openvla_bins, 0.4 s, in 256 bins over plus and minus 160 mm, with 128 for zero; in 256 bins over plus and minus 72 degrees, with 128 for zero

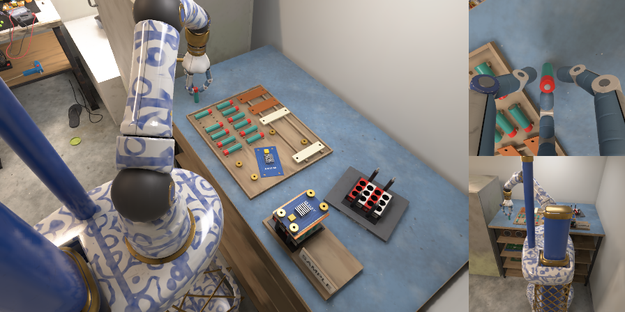R -142 -243 1051, -14 62 77, 37 -69 62, 27, tips 0 -22 146, 20 11 146, -17 10 145. Base. Camera 1597, 2 -61 -79

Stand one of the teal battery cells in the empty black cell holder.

127 127 126 129 136 122 53 128 127 129 128 128 128 127 128 128 128 128 128
